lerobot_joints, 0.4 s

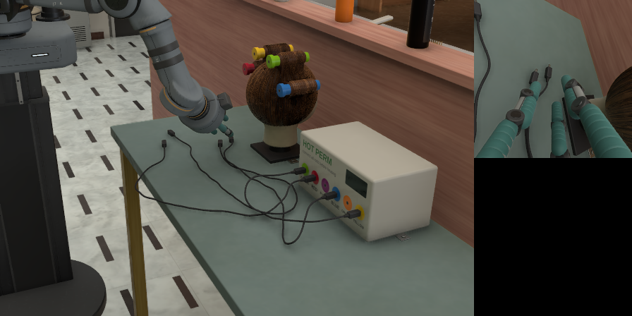R joints -15 -38 79 82 -80 -66 133, 272 525 74, -61 55 -56, -41 39 83, 37. Torso joints 809. Base. Camera 1634 -5 659, -84 35 -42, 39 92 0
{"j1.pos": -14.9, "j2.pos": -38.0, "j3.pos": 78.6, "j4.pos": 81.5, "j5.pos": -80.5, "j6.pos": -65.9, "j7.pos": 132.6, "grip.pos": 29, "t1.pos": 808.7, "forward.pos": 0.0, "left.pos": 0.0, "turn_left.pos": 0.0}

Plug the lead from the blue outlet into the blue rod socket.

{"j1.pos": -19.7, "j2.pos": -33.6, "j3.pos": 85.4, "j4.pos": 71.0, "j5.pos": -84.8, "j6.pos": -70.2, "j7.pos": 136.9, "grip.pos": 29, "t1.pos": 808.8, "forward.pos": 0.2, "left.pos": 0.1, "turn_left.pos": 0.0}
